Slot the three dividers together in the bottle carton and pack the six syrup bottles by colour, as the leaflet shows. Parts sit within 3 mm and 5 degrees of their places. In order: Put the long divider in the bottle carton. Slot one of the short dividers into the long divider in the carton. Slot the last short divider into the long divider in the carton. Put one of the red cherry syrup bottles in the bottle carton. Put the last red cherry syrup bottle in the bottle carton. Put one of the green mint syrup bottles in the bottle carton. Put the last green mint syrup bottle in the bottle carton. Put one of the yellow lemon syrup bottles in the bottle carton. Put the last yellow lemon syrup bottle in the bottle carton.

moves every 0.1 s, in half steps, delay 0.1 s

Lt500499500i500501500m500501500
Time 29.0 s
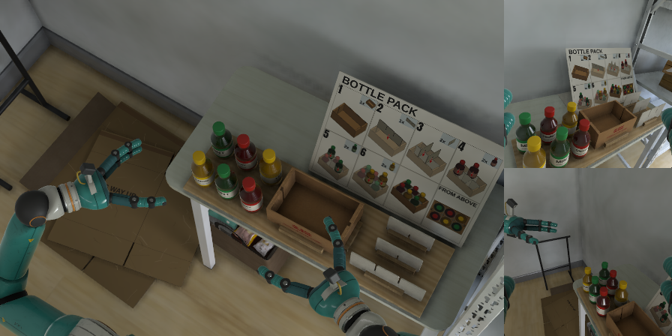C565 R499827359446524581583497556126t500425646i512574647m488574647e579869306 L421853411590520539542488410126t500575645i512426647m488426647e337900358

L510504498500502502500t500491500i500509500m500509500
L526512492502506504500t500488500i500512500m500512500
L550520487502510506500t500489500i500511500m500511500
L570528483504514508500t500492500i500511500m500511500
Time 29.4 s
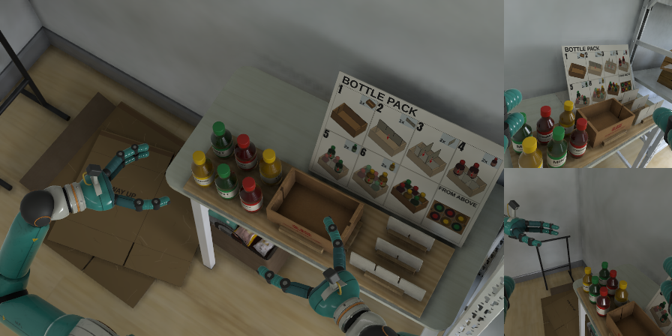C565 R499827359446524581583497556126t500425646i512574647m488574647e579869306 L425855410591522536539490409112t500565646i512436647m488436647e337900359

L582536479504516510500t500493500i500511500m500511500
L586538477504516510500t500494500i500511500m500511500
L588538479504518510500t500494500i500511500m500511500
L590538479504518510500t500494500i500511500m500511500
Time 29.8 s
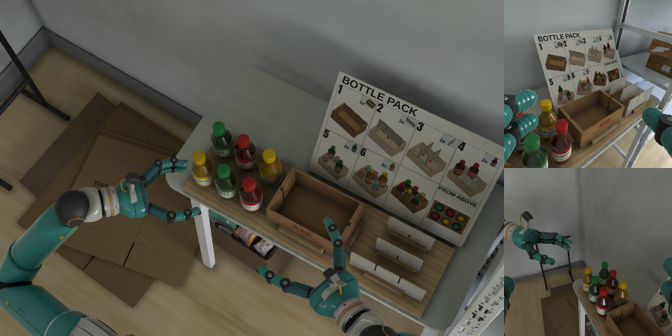C565 R499827359446524581583497556126t500425646i512574647m488574647e579869306 L443863405593527526528495404091t500557646i512449647m488449647e339897366

L590538479504518512500t500493500i500511500m500511500
L590540477504518512500t500492500i500511500m500511500
L588538479504516510500t500491500i500512500m500512500e551486559
L588538479504516510500t500491500i500512500m500512500e567496559
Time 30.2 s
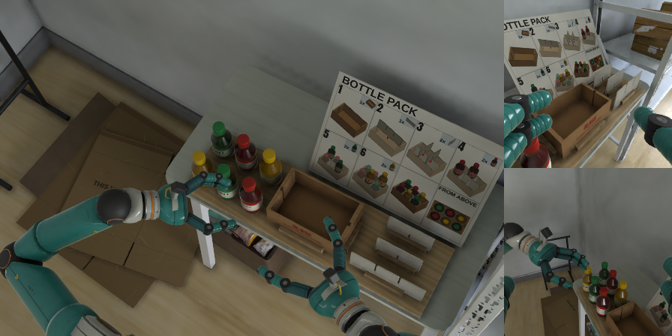C565 R499827359446524581583497556126t500425646i512574647m488574647e579869306 L463871400593535513514499401070t500549646i512462647m488462647e346890378

L590538479506518510500t500491500i500511500m500511500e579504557
L592538479504518512500t500491500i500506500m500506500
L592538477504518512500t500489500i500504500m500504500
L592538477504518510500t500488500
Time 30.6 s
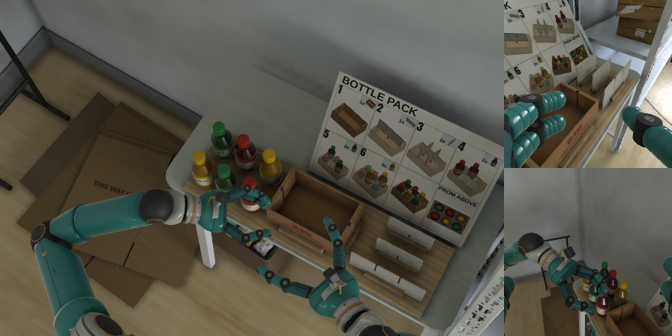C565 R499827359446524581583497556126t500425646i512574647m488574647e579869306 L483880395591542502501503400048t500538646i512473647m488473647e362891390

L590538479504518510500t500496499i500505499m500505499
L590538479504518512500t500488496i500511497m500511497
L592538477506518512500t500497500i500499500m500499500
L592536477506518510500
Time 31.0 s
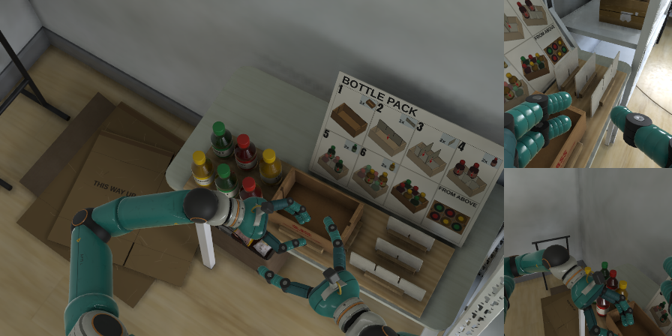C565 R499827359446524581583497556126t500425646i512574647m488574647e579869306 L503888389587549491486505401029t500526644i512480645m488480645e383893397

L590536477504518510500i500494501m500494501
L590538479504518510500t500501500
L592538479504518510500
L590536479504518510500
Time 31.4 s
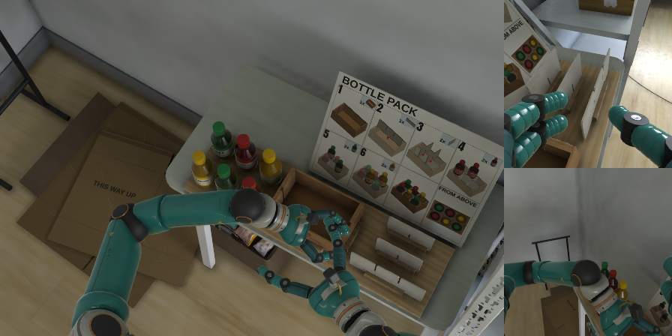C565 R499827359446524581583497556126t500425646i512574647m488574647e579869306 L523896384581556480472507404036t500527646i512474646m488474646e405893399

L588534479504516510500
L584532479504516510500
L568528483504512508500
L548520489504508506500
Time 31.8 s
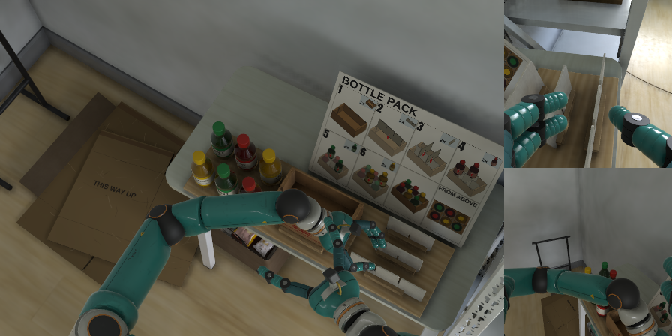C565 R499827359446524581583497556126t500425646i512574647m488574647e579869306 L542904379573562471459506409036t500527645i512474646m488474646e426890397

L526510494502504502500
L510502498500502500500
hold
hold
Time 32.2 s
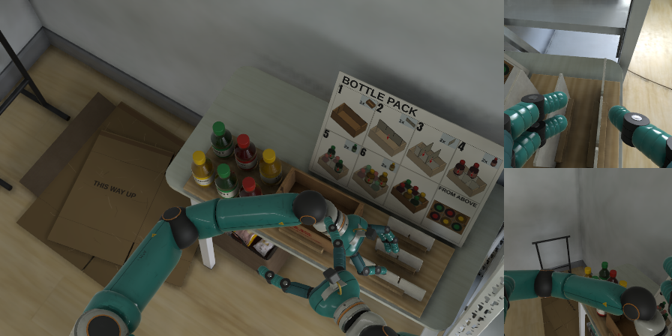C565 R499827359446524581583497556126t500425646i512574647m488574647e579869306 L547906377571564470456507411036t500527645i512474646m488474646e433888394

L506518488500502500500t500495500i500505500m500505500
L512536478
L510552480500502500500
L506556488t500496500i500505500m500505500
